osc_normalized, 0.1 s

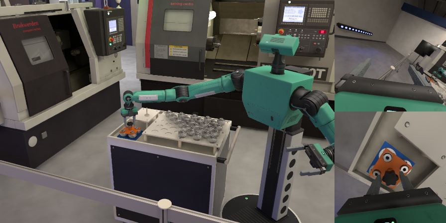R 653 -708 93, -1 0 -100, -99 16 1, 53. L 487 452 347, 90 -43 -7, -39 -87 31, 110. Base. Camera 1451 995 973, -50 -77 -39, -84 55 0

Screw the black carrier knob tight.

[-0.001, 0.002, 0.002, 0.001, 0.001, 0.322, 0.05, 0.000, 0.000, 0.000, 0.000, 0.000, 0.000, -1.00, 0.000, 0.000, 0.000]
